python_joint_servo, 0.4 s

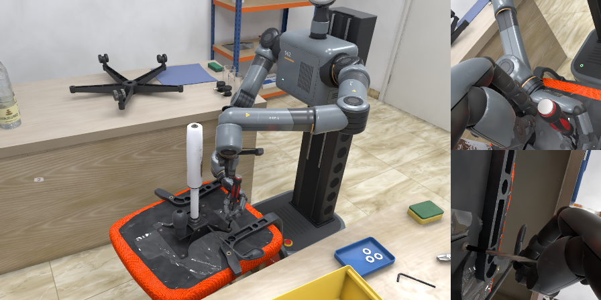R joints 37 0 -50 43 -70 32 16, 561 225 693, 68 52 -51, -61 79 0, 0, tips 15 40 123, 24 50 125, 6 50 124, -13 49 121. L joints 67 62 -64 83 124 -85 -87, 559 215 873, -1 0 -100, 47 88 0, 0, tips 17 -42 120, 24 -55 125, 6 -53 124, -14 -44 55. Torso joints 583. Camera 1092 1025 1584, -45 -71 -54, -86 51 3
right.servo_j([0.638, -0.008, -0.874, 0.751, -1.218, 0.564, 0.273])
right.gripper.move(0.000)
right.move_thumb(0.015, 0.040, 0.123)
right.move_index(0.024, 0.050, 0.125)
right.move_middle(0.006, 0.050, 0.124)
right.move_ring(-0.013, 0.049, 0.121)
left.servo_j([1.170, 1.088, -1.120, 1.446, 2.173, -1.484, -1.515])
left.gripper.move(0.000)
left.move_thumb(0.017, -0.042, 0.120)
left.move_index(0.024, -0.055, 0.125)
left.move_middle(0.006, -0.053, 0.124)
left.move_ring(-0.014, -0.044, 0.055)
torso.move(0.583)

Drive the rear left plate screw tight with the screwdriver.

right.servo_j([0.639, -0.009, -0.871, 0.745, -1.215, 0.569, 0.267])
right.move_thumb(0.015, 0.042, 0.122)
right.move_index(0.024, 0.048, 0.124)
right.move_middle(0.006, 0.049, 0.124)
right.move_ring(-0.013, 0.050, 0.121)
left.servo_j([1.274, 1.142, -1.094, 1.556, 2.118, -1.600, -1.489])
left.gripper.move(0.027)
left.move_thumb(0.016, -0.023, 0.123)
left.move_index(0.026, -0.071, 0.126)
left.move_middle(0.006, -0.070, 0.126)
left.move_ring(-0.014, -0.042, 0.064)
torso.move(0.584)
